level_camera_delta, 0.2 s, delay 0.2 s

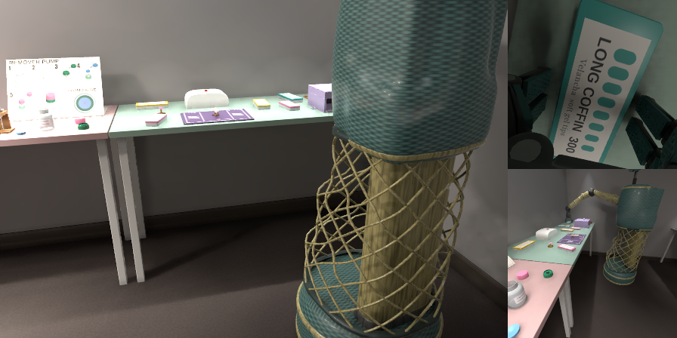R 532 415 2335, 1 100 0, 35 0 -94, 100. Base. Camera 1233, 0 36 93, 100 1 0

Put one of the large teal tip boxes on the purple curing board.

R500500500500500500470 B500500500
